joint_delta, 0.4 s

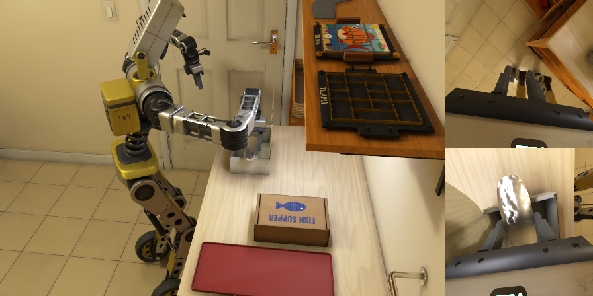R joints 95 59 -96 116 -89 98 -3, 373 -268 115, -9 -15 -98, -87 50 0, 56. L joints 130 62 -118 137 -81 80 -108, 329 215 179, 18 1 -98, 1 -100 0, 30. Torso joints 417. Base. Camera -207 -1488 1060, 29 77 -57, 93 -37 -4

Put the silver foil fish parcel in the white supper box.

R452346490403475458553498 L502500502499504502499500 T499 B500500500
